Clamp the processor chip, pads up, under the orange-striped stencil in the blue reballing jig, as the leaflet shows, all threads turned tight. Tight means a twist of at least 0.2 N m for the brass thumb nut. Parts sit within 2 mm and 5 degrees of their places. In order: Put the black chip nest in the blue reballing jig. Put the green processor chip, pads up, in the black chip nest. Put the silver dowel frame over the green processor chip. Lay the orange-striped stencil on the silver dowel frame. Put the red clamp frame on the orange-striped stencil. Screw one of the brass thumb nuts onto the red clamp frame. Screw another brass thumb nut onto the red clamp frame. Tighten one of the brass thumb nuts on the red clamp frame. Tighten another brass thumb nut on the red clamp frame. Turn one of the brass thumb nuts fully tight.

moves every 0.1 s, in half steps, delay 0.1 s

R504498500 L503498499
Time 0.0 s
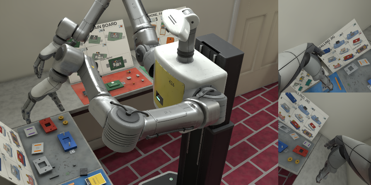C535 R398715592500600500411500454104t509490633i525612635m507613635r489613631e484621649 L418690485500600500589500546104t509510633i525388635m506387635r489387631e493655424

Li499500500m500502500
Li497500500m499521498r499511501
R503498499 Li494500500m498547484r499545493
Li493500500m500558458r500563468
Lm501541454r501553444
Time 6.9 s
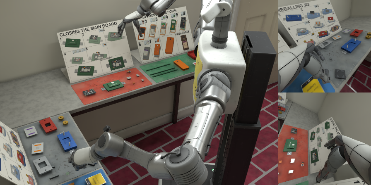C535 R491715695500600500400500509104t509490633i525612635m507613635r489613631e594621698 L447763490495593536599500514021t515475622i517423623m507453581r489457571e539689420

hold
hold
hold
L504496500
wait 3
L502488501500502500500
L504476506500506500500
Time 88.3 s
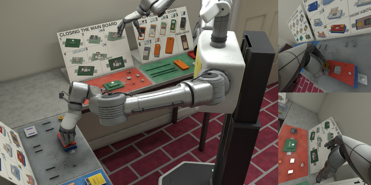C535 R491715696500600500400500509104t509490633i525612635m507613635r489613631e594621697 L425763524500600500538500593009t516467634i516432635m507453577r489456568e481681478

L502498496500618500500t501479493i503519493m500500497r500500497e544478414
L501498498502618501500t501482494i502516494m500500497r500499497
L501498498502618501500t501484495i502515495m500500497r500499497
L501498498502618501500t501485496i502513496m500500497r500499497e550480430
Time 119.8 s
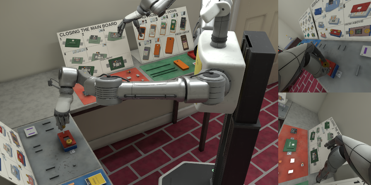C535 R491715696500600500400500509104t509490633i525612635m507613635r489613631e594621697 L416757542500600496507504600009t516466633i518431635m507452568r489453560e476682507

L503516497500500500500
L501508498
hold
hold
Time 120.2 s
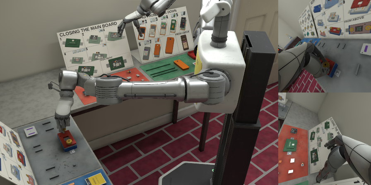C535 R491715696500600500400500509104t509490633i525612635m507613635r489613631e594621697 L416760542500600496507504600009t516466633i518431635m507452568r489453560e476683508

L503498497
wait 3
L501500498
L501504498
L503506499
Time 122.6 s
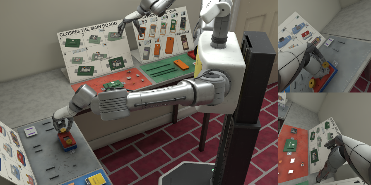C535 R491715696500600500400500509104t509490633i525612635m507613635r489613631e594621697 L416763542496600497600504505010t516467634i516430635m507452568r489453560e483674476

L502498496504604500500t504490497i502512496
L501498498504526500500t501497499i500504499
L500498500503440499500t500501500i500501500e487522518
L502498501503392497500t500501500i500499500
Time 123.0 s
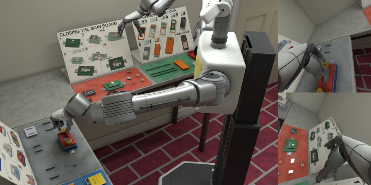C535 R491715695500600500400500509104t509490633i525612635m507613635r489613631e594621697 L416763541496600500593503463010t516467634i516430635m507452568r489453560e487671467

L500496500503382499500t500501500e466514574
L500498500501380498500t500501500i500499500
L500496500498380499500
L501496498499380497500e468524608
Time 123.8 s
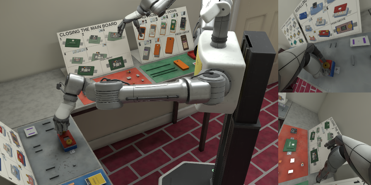C535 R491715696500600500400500509104t509490633i525612635m507613635r489613631e594621697 L416762541499600501530500595013t515470634i516429635m507453579r489456570e477680498

L503498497498558499500t503473491i504525491
L503496495500606500500t502477492i503523491r500500497e512466422
L502498496500616500500t502478492i504521492m500500497r500500497
L501498498500618500500t501479493i503519493m500500497r500500497
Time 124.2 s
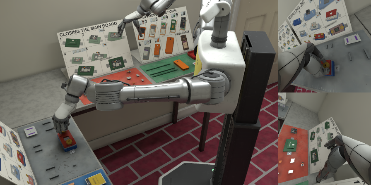C535 R491715695500600500400500509104t509490633i525612635m507613635r489613631e594621697 L416762541500600499571500570008t516467634i517432635m507453575r489456567e478677489

L501498498502618501500t501482494i503517494m500500497r500500497e531482404
L501498498504618500500t501483495i502516495m500500497r500499497
L503496499503618499500t501484496i502514496m500500497r500499497e535484419
L503498499503618499500t501486496i502514496m500500497r500499497
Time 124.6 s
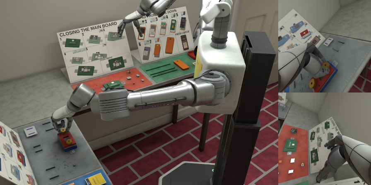C535 R491715696500600500400500509104t509490633i525612635m507613635r489613631e594621697 L416762542501600499600499505008t516467634i517431635m507453572r489456563e483674475

L503498499504604500500t501490497i502510497e518468471
L501498498504526502500t500497499i501504499m500500501r500500501
L501498498504440502500t500501500i500501500m500500502
L500498500502392501500i500500499e479534536
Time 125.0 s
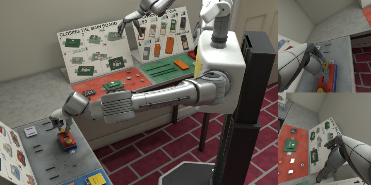C535 R491715696500600500400500509104t509490633i525612635m507613635r489613631e594621697 L416762541500600499593499463010t516467634i517430635m507453570r489455562e486670468

L500498500502380501500t500501500i500500499
L500498500500378500500t500501500i500500499e463514591
L501500498498380499500t500501499i500499500
L501496498497380501500t500501500
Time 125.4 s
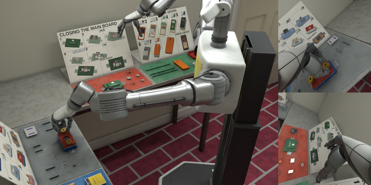C535 R491715696500600500400500509104t509490633i525612635m507613635r489613631e594621697 L416762541500600502585499552013t515469634i516428634m507453571r489455563e480676482

L502498496496380500500i500498501m499500509r500501509e472528613
L503498497496380498500t500502501i500502501
L504498500498396499500
L503498499498474499500i500505500
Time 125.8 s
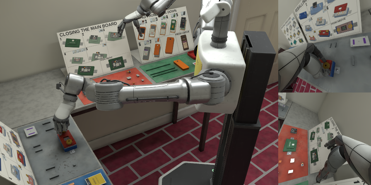C535 R491715696500600500400500509104t509490633i525612635m507613635r489613631e594621697 L416762541500600501522499598014t515471634i517428636m507453580r489456571e476682501

L501498498497558501500t501487497i501510497m500500499r500500499e504482467
L502496496497606501500t502477493i503520493m500500497r500500497
L503498497500616500500t503474492i504522492m500500496r500500497
L503498499500618500500t502478493i503520493r500500497e526474406
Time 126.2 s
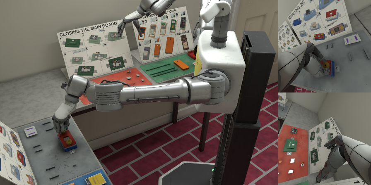C535 R491715695500600500400500509104t509490633i525612635m507613635r489613631e594621697 L416763541500600500572500570009t516467634i517432635m507453577r489456569e478678489

Re496506505 L503496499502618501500t501480493i502519493m500500497r500500497
L503496499503618499500t501482494i501517494m500500497r500500497
L501498498503618499500t501484495i502516495m500500497r500500497
L501498498504618500500t501485496i503515495m500500497r500499497e529480441
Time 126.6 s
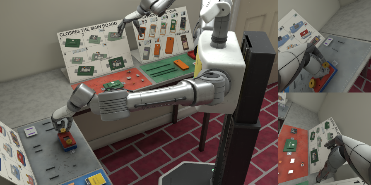C535 R491715696500600500400500509104t509490633i525612635m507613635r489613631e594621697 L416763542501600498600499504008t516467634i516431635m507453574r489456566e483674475

L503498499504610500500t501486496m500500497r500499497
L501496498504570500500t500487496i502514496m500500497r500499497
L500496500504528502500t501488497m500500497r500499497
Lt500487496i502516495m500499497
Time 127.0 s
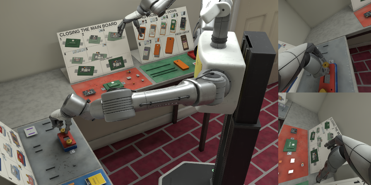C535 R491715696500600500400500509104t509490633i525612635m507613635r489613631e594621697 L416763542500600499583500444009t516467634i516431635m507453570r489455562e487669468

Lt501486496i503515496r500499499
L501498498501492498500t501489497i502511497
L503498499501454498500t500496499i500504499m500500501
L503498499500412500500t500501500i499500500m500501501r500501500e491536511
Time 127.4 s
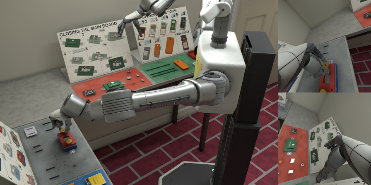C535 R491715696500600500400500509104t509490633i525612635m507613635r489613631e594621697 L416763542501600500589499455010t516467634i517431635m507452568r489454561e487671467

L501498498499386502500i500499500m500501501
L501496498499382502500t500501500e467524566
L501498498499382502500t500501500i500499500
L501498498497380501500t500501500e463520600
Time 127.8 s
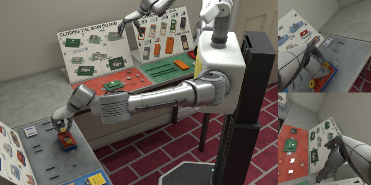C535 R491715695500600500400500509104t509490633i525612635m507613635r489613631e594621697 L416762541500600501597499523012t515469634i517429635m507453569r489455561e483676473

Re496506500 L503500499496380498500t500501500e467520610
L502496501496380498500i500501500m500500511r500502511
L503498499496382498500t500496499i500503499
L503498497496396498500t501486497i502513497m500499506r500500506e489532596
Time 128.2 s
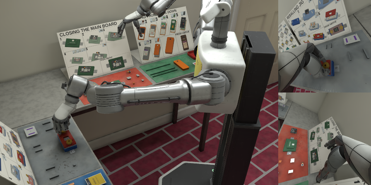C535 R491715696500600500400500509104t509490633i525612635m507613635r489613631e594621697 L415762541500600502538499592013t515470634i516429635m507454577r489457569e477682497

L505500498496474500500t502477493i503522493m500499498r500499498
L503496499497560501500t502474491i504524491m500500496r500500497
L502498496499606502500t502477492i504523491m500500497r500500497e513470420
L503498495500616500500t502479493i504522492m500500497r500500497
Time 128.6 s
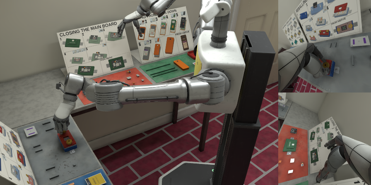C535 R491715696500600500400500509104t509490633i525612635m507613635r489613631e594621697 L416762542500600500546500589008t516467634i517431635m507453575r489456568e477682498

L502498496500618500500t502480494i503519494m500500497
L501498498500620500500t501482494i502518494m500500497r500499497e530482406
L503498499502618501500t501483495i502516495m500500497r500499497
L503498499503618499500t501485496i502514496m500500497r500499497e533484423
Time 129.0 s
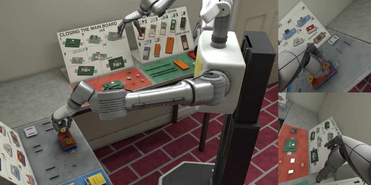C535 R491715696500600500400500509104t509490633i525612635m507613635r489613631e594621697 L416763542500600498599500515009t516467634i516431635m507453571r489455563e483676475

L503498499503618499500t501487496i502513496m500500497r500499498
L503498499504604500500t500491497i501510497e517466473
L501498498504526500500t500497499i500504499m500500501r500500501
L501498498504440502500t500501500i500501500
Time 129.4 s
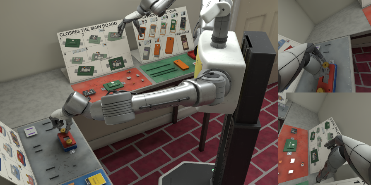C535 R491715695500600500400500509104t509490633i525612635m507613635r489613631e594621698 L416762541500600499588499453009t516467634i516430635m507453569r489454561e486671467

L501498498502392501500i500499500m500500502e480538535
L501498498502382501500
L501498498500380500500t500501500i500500499e463516591
L501498498497380501500t500501500i500499500
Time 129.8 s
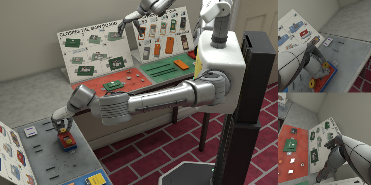C535 R491715696500600500400500509104t509490633i525612635m507613635r489613631e594621697 L416763541501600502597499523012t515469634i516429635m507453571r489455563e484676473

L500496500496382500500t500502500
L503496499496380498500m499500510r500502509e471528612
L503498499496380498500i500504500
L504498500496396500500t501489498i502511498m500500506r500501506
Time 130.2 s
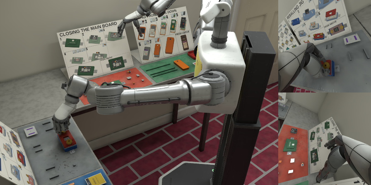C535 R491715696500600500400500509104t509490633i525612635m507613635r489613631e594621697 L415762541500600502538499593014t515471634i516428635m507453578r489457570e477682497

L504500500497474501500t502478494i503521493m500500498r500499498
L501498498498560499500t503471490i505527489r500500497e507480461
L503496495498606499500t502477492i504525490m500500496r500500497
L502496496500616500500t502477492i502523491m500500497r500500497e519468410
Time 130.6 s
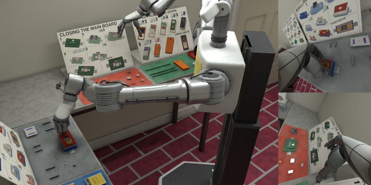C535 R491715696500600500400500509104t509490633i525612635m507613635r489613631e594621697 L416763541500600500547500589008t516467634i522432635m507453577r489456568e477683497

L500498500502618501500t502477492i498521491m500500497r500500497
L500498500502620501500t503478493i501520493m500500497r500500497e531478404
L503496499502618501500t502481494i502518494m500500497r500499497
L503496499503618499500t502483495i502516495m500500497r500499497
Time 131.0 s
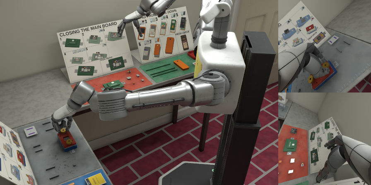C535 R491715696500600500400500509104t509490633i525612635m507613635r489613631e594621697 L416763542500600499597500525008t516467634i517432635m507453573r489456564e481677479

L501498498503618499500t502485495i502515495m500500497r500499497e529478441
L501498498504604500500t501490497i501511497
L501496498504526502500t501496499i501504499m500500501r500500501
L501498498504440502500t500501500i501500500m500500502e494526508
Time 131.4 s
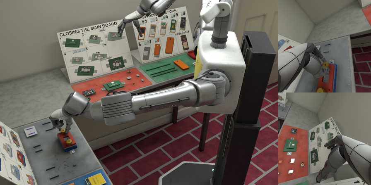C535 R491715695500600500400500509104t509490633i525612635m507613635r489613631e594621697 L416763541500600499590499456009t516467634i517430635m507453570r489455561e487672467

Re496504505 L501498498502392501500i501499500
L500498500502380501500
L500496500499378502500t500501500i499500500
L501500498497380501500t500501500i500499500e464524598
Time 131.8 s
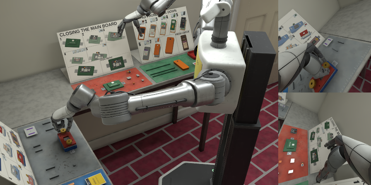C535 R491715696500600500400500509104t509490633i525612635m507613635r489613631e594621697 L416763541500600501594499533012t515468634i517428635m507453571r489455563e482678477

L501498498498380499500t500502500i500498500
L501496498498380499500t500501500i499501499m500500509r500501508e471526610
L503498499496380498500t501490498i501511497m500500507r500501507
L503496499496396500500t502478494i502522493m500499503r500500503
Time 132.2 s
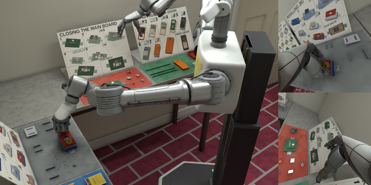C535 R491715696500600500400500509104t509490633i525612635m507613635r489613631e594621698 L416763541500600502548498588013t515470634i517428635m507454576r489456567e478681491

L504498500496474500500t503470489i504528489m500500497r500500497e494510537
L503498499498560499500t503472489r500500497
L502496496500606500500t502474490i505526490m500500497r500500497e513468420
L502498496500616500500t502476491i505524491m500500497r500499497
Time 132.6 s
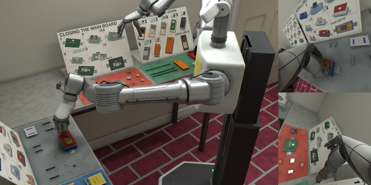C535 R491715696500600500400500509104t509490633i525612635m507613635r489613631e594621697 L416763541500600500556500583008t516467633i517432634m507453575r489456566e477681493

L501498498500616500500t502477492i504523492m500500497e525474408
L500498500502618501500t502479493i501520493m500500497r500499497
L500498500502618501500t501481493i500519493m500500497r500499497e535486410
L503498499504618500500t501482494i501518494m500500497
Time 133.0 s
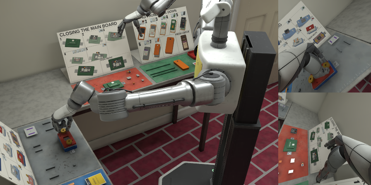C535 R491715696500600500400500509104t509490633i525612635m507613635r489613631e594621697 L416763541500600498599500515008t516467633i518431635m507453571r489455562e483677474

L503498499504618500500t501484495i501516495m500499498r500499498e529476441
L503498499504610500500t501485496m500499498r500499499
L501498498504570500500t501487496i503515495m500499499
L500498500504528500500t501487496m500499499
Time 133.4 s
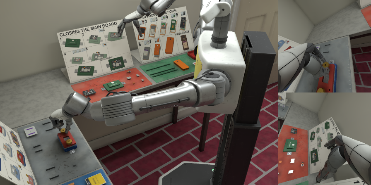C535 R491715695500600500400500509104t509490633i525612635m507613635r489613631e594621697 L416763541500600499586499449009t516466634i516431635m507452568r489454560e487672467

Lt500487496i502514496
L502498501500500500500t500486496i502515496
Lt501484495i503517495
Lt501484495
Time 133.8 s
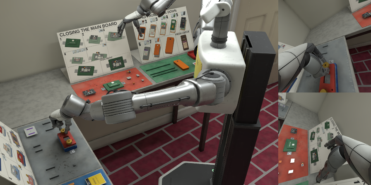C535 R491715695500600500400500509104t509490633i525612635m507613635r489613631e594621697 L416763541500600500583500444010t516467634i517431635m507451568r489454560e487670467

L503498499500492500500t500489497i502513496
L503498499501452498500t500496499i500504499
L503500499500410500500t500501500i499500500e490540513
L501498498502386501500i500499500
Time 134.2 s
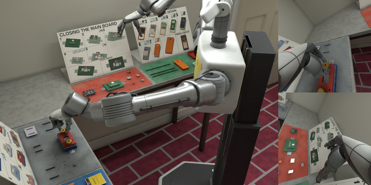C535 R491715696500600500400500509104t509490633i525612635m507613635r489613631e594621697 L416763541501600500593499463010t516467634i517430635m507451568r489454560e487672466

L500498500499382502500t500501500e466526568
L499498497497380501500t500501500i500500499
L500498500497380501500t500501500e463520600
L503500499497380501500
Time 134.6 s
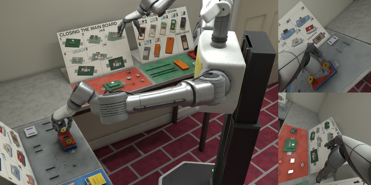C535 R491715696500600500400500509104t509490633i525612635m507613635r489613631e594621698 L416763541500600502585499552013t515470634i517429635m507451568r489454560e480679481

L503496499496380500500i500498500m499502513r500503511e472528613
L503498497496380498500t501489497i501509498m499502511r500503510
L503496499498396499500t502478493i503520494m500500505r500501505
L503498499498472499500t503470489i504527490m500500497r500500497e495508535
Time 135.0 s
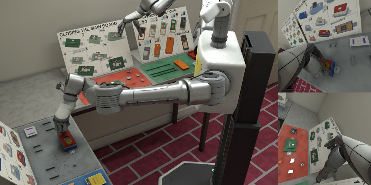C535 R491715696500600500400500509104t509490633i525612635m507613635r489613631e594621697 L416763541500600501522499598009t516467633i517431634m507453577r489456569e476685500

L501498498497558501500t503472490r500500497
L500496496497606501500t502473490i504526490m500500497r500500497
L502498496500616500500t502473490m500500497r500499497e519472405
L501498498500618500500t502474490i504524491m500500497
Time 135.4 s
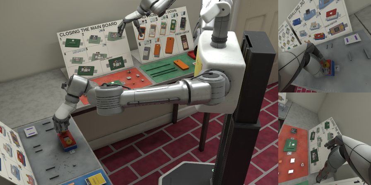C535 R491715695500600500400500509104t509490633i525612635m507613635r489613631e594621697 L416763541500600500571500570008t516466633i516431634m507453573r489456565e478681488

L501498498502618501500t502476491i504521492m500500497r500499497e532478402
L501498498502618501500t501479492i503520493m500499497r500499497
L501498498502618501500t501481493i503518494e534486421
Re496502500 L501498498504618500500t501482494i503517494m500499498r500499498
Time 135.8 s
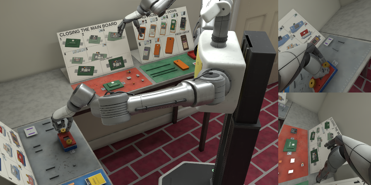C535 R491715696500600500400500509104t509490633i525612635m507613635r489613631e594621698 L416763541500600498600500504008t516466633i516431634m507453569r489455561e483677474

L502498501504604500500t500486496i502513496m500499499r500499499
L502498501504524500500t500495499i501505499m500500501r500500501e506494492
L500498500502440501500t500501500i500501500
L500498500502392501500i500499500m500501501e477534540
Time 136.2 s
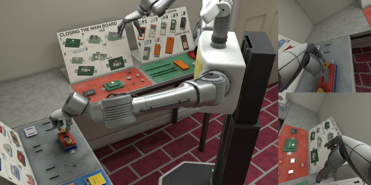C535 R491715695500600500400500509104t509490633i525612635m507613635r489613631e594621697 L416763541501600500596499472010t516467633i516430635m507452569r489454561e486675467

L500498500502380501500
L501498498499378502500t500500499e463522584
L501500498497380501500
L500496500497380501500e466522608
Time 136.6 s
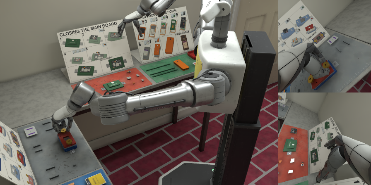C535 R491715696500600500400500509104t509490633i525612635m507613635r489613631e594621697 L416763541500600501590499543012t516468633i516428635m507453569r489454562e482679476

L501498498498380499500t500498500i501502500m500500511r500502510
L501496498496380498500t501487497i502513497m500500508r500502507e478532615
L503498497496396498500t502476493i504523492m500499503r500500503
L505498498496472500500t503472490i504525490m500500497r500500497
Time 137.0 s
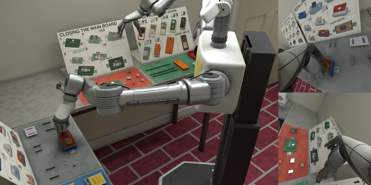C535 R491715696500600500400500509104t509490633i525612635m507613635r489613631e594621697 L415763542500600502522498597009t516467633i517431634m507453577r489456568e476686500

L503498497497558501500t503472490i504526490m500500497r500500497e505484460
L503496495497604501500t502473490m500500497r500500497
L502498496500614500500t503474490m500500497r500499497e519474410
L502500496500618500500t503474490i500524490m500500497r500499497
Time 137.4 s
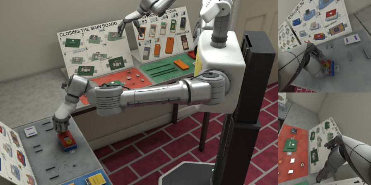C535 R491715695500600500400500509104t509490633i525612635m507613635r489613631e594621697 L416763542500600500571500570008t516466633i521432635m507453572r489456564e478681488

L502498496502618501500t503476491i499523491m500500497r500499497e532480402
L502498496502616501500t503477492i500521492m500499497
L503498495503618499500t503479493i502520493r500499498e535484419
L503500495503618499500t503481494i503517494m500499498r500499499e529478441
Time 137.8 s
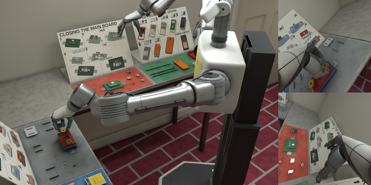C535 R491715696500600500400500509104t509490633i525612635m507613635r489613631e594621698 L416763542501600498600499494008t516466633i517431635m507452569r489454561e485677470

L503498495504602500500t501487496i501513496
L500498496504524502500t500496499i500505499m500500501e507494490
Re497504503 L497498497504440502500t500501500i500501500r500501501
L498500495502392501500i501500500
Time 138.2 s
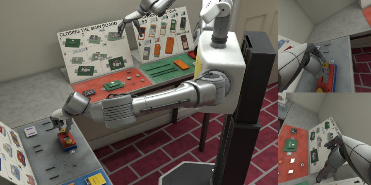C535 R491715696500600500400500509104t509490633i525612635m507613635r489613631e594621697 L416763542500600499593500463010t516467633i517430635m507452568r489454560e487674466

L500498496502380501500t500501500e469528563
L500500496500380500500i500500499
L500496500497380501500t500501500e462520601
L500498500498380499500
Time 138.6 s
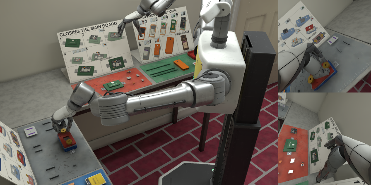C535 R491715696500600500400500509104t509490633i525612635m507613635r489613631e594621697 L416763541500600502591499542013t515469634i517429635m507452569r489455561e482679476

L500496500496380498500t500501501i499498501m500501511r500502510e472528613
L503498497496380498500i499501501
L504496500496394500500t500501500
L505500498496472500500i500504500e494510537
